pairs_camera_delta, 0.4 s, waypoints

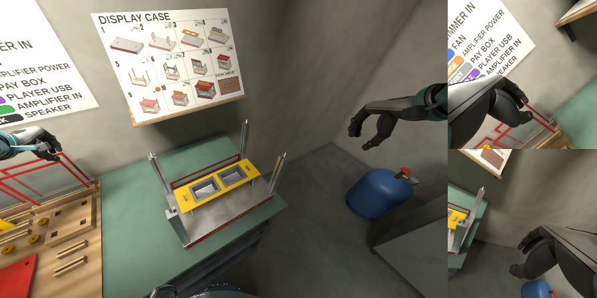R 361 -27 422, 0 71 70, 0 -70 71, 36, tips 15 21 124, 21 72 125, 4 72 126. L -520 14 494, -11 54 84, 46 78 -43, 18, tips 15 -30 124, 21 -63 125, 4 -63 125. Base. Head 0 45. Camera 648, 0 -71 -70

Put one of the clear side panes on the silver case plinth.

R: position x=+0 y=+0 z=+0 thumb thumb_x=+0 thumb_y=+0 thumb_z=+0 index index_x=+0 index_y=-1 index_z=+0 middle middle_x=+0 middle_y=+0 middle_z=+0 | L: position x=-130 y=+33 z=+24 rotation rx=+4.6 ry=-2.7 rz=+1.5 grip=-1 thumb thumb_x=+0 thumb_y=+0 thumb_z=+0 index index_x=+0 index_y=+0 index_z=+0 middle middle_x=+0 middle_y=+0 middle_z=+0 | base forward=+0 left=+0 turn_left=+0.0 | head pan=+0.1 tilt=+0.0
